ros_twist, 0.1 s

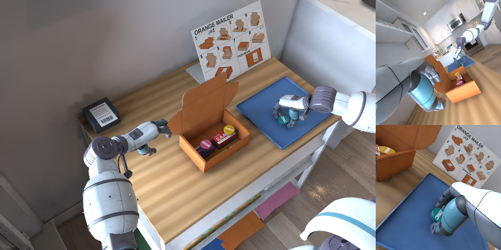R 586 -340 826, 1 0 -100, 100 -1 1, 47, tips 21 21 153, 29 90 154, 6 87 155. L 705 233 1004, 8 -49 -87, -12 86 -50, 55, tips 21 -21 153, 30 -95 155, 6 -96 154. Base. Camera 102 578 1996, 48 -38 -79, -61 -80 1

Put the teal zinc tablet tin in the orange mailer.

right_twist: {linear: {x: 0.000, y: 0.000, z: 0.000}, angular: {x: 0.00, y: 0.00, z: 0.00}}
right_gripper: {position: 0.029}
right_thumb: {thumb_x: 0.001, thumb_y: 0.013, thumb_z: 0.001}
right_index: {index_x: 0.000, index_y: -0.012, index_z: 0.005}
right_middle: {middle_x: 0.000, middle_y: -0.019, middle_z: 0.000}
left_twist: {linear: {x: 0.000, y: 0.000, z: 0.000}, angular: {x: 0.00, y: 0.00, z: 0.00}}
left_gripper: {position: 0.055}
left_thumb: {thumb_x: 0.000, thumb_y: 0.000, thumb_z: 0.000}
left_index: {index_x: 0.000, index_y: 0.000, index_z: 0.000}
left_middle: {middle_x: 0.000, middle_y: 0.000, middle_z: 0.000}
cmd_vel: {linear: {x: 0.000, y: 0.000}, angular: {z: 0.00}}
